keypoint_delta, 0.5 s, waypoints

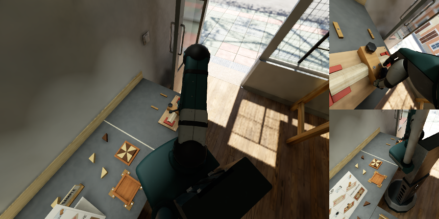R 120 877 549, 5 100 0, 4 0 100, 35, tips 15 12 125, 15 81 125, 6 43 74. Base. Head -31 58. Camera 958, 0 84 53, 100 0 0

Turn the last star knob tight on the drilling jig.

R530501491483500505496500494t499499500i500500500m500500500 B500500500
